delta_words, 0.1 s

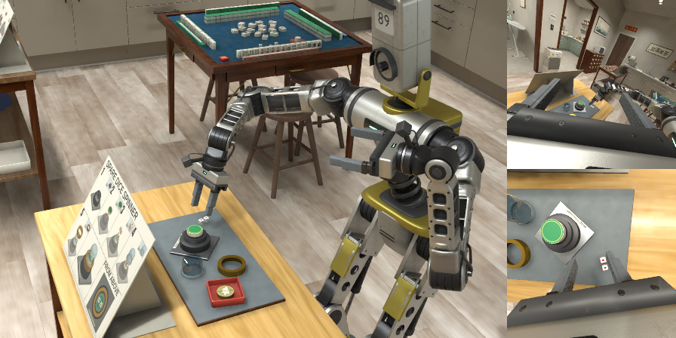R -117 1071 1663, -24 95 -20, -65 0 76, 54. L 221 689 1326, -88 7 48, 47 -13 87, 110. Base. Camera 1155, 1 49 87, 100 -3 0

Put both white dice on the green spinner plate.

R right 3 down 23 away 27 ccw 2 tipright 1 L right 0 B500500500
